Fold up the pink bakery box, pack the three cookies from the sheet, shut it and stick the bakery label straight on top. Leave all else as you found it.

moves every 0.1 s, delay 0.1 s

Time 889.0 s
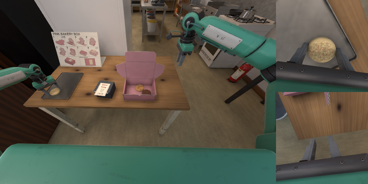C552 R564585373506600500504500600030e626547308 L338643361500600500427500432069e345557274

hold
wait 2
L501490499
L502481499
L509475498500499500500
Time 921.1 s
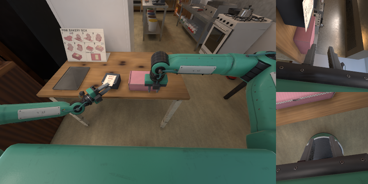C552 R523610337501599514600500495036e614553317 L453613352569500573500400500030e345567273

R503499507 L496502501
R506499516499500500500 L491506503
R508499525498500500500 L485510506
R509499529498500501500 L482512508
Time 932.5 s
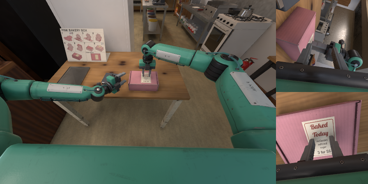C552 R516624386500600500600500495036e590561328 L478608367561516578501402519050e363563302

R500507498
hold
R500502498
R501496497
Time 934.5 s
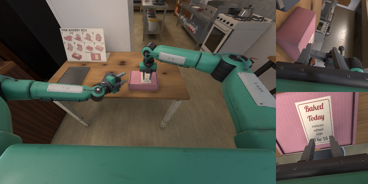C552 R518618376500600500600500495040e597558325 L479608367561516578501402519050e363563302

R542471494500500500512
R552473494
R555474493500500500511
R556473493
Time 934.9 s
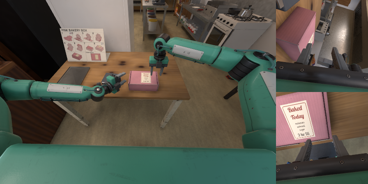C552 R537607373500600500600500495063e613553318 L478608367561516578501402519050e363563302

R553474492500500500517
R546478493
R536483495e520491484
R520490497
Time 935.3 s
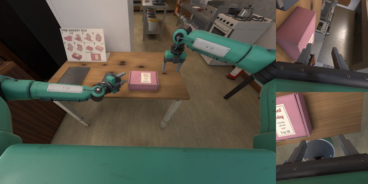C552 R556598371499600501600501495080e626549309 L478608367561516578501402519050e363563302

hold
hold
hold
R488505503
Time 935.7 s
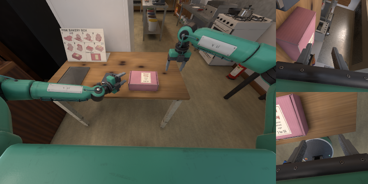C552 R558597371500600500600500495080e627549308 L478609367561516578501402519050e363563302

R474512508500500500489
R459520514
R451524517500500500480
R448526517
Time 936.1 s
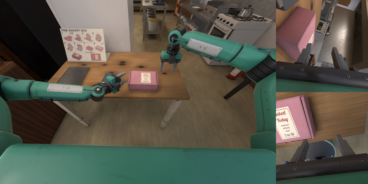C552 R543605376500600500600500495056e615552317 L478608367561516578501402519050e363563302

R449525516501500500487
R452525515
R456525514501501500493
R467524510
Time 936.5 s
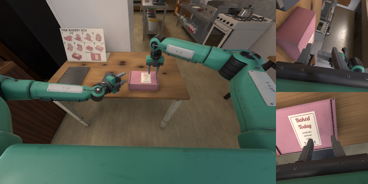C552 R523615383500600500600500495036e597557326 L478608367561516578501402519050e363563302

R478523506
R488521503
R495519501
R499513500
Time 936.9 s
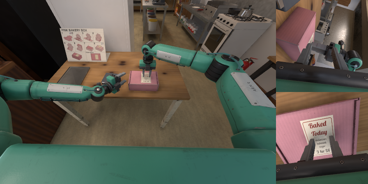C552 R516625385500600500600500494036e590562328 L478608367561516578501402519050e363563302

R501509499
R501507499
hold
R501505499
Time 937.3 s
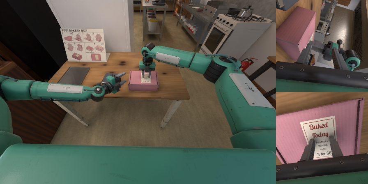C552 R516625386500600501600500494036e590563328 L478608368561515578501402519050e363564303

R501501498
R501494494
R501487489
R500487482
R500494478
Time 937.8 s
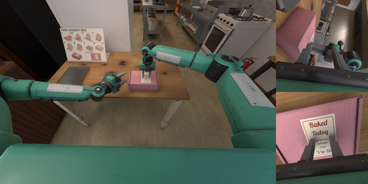C552 R516622383500600501600500494036e592561327 L478609367561516578501402519050e363563302

R500504481
R501510488
R500512494
R500512496
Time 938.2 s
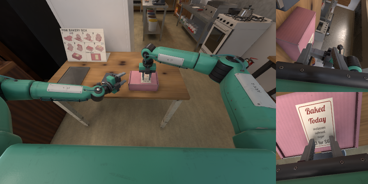C552 R516625376500600501600500495036e595562326 L478608367561516578501402519050e363563302

R500507497
R501507497
hold
hold
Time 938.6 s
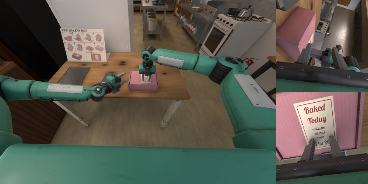C552 R516626377500600502600500494036e595563327 L478609367561516578501402519050e363564302

hold
R501499498
R501490498
R504478498
R511468497500500500503e508483498
R526467495e521481493
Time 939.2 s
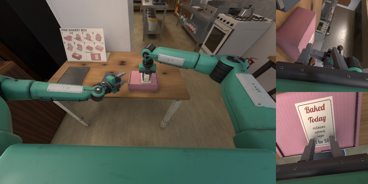C552 R517620376500600500600500494036e597559325 L478608367561516578501402519050e363563302

R541470494499500500512
R552473493
R556473493500500500512
R556473492
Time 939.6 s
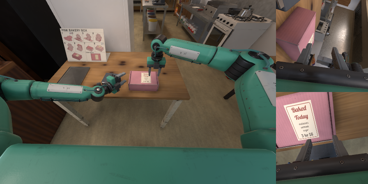C552 R534608374500600500600500494061e613553318 L478609367561516578501402519050e363563302

R554474492500500500517
R546477493 L500499499
R537482495
R521490497
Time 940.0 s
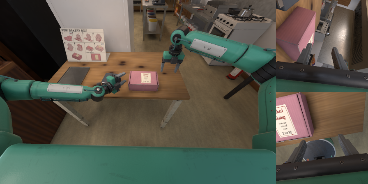C552 R555598371500600501600500494080e626550309 L478609367561516578501402519050e363564302

hold
hold
hold
hold
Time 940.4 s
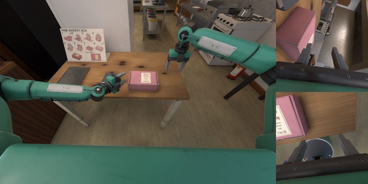C552 R558597371500600501600500494080e627549308 L478609367561516578501402519050e363563302

hold
L483487497500500500503
L465475496500500500530
L455468495
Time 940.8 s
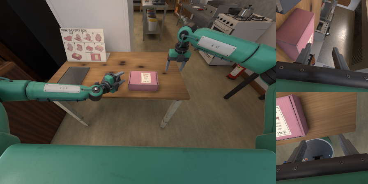C552 R558597371500600500600500494080e627549307 L471604366561516578501402519074e357561295

L460471494e473484460
L476481496e485490475
L491492499e495496491
hold
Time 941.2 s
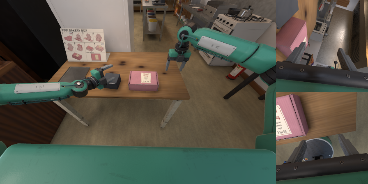C552 R558597371500600501600500494080e627549308 L461596366561516578501402519080e350556284

hold
hold
hold
L500499498
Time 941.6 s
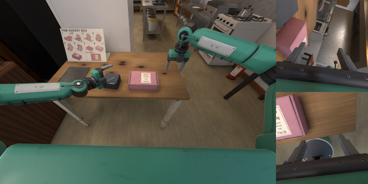C552 R558597371500600500600500494080e627549308 L461596366561516578501402519080e350556284

L500499498
hold
hold
hold
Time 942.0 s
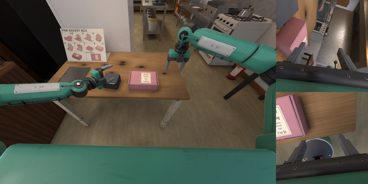C552 R558597371500600500600500494080e627549308 L461596365561516578501402519080e349556283

hold
hold
hold
hold
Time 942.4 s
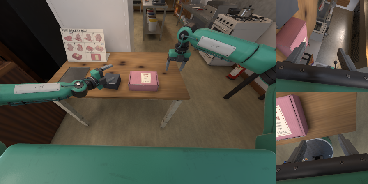C552 R558597371500600500600500494080e627549308 L461596365561516578501402519080e349556283

done
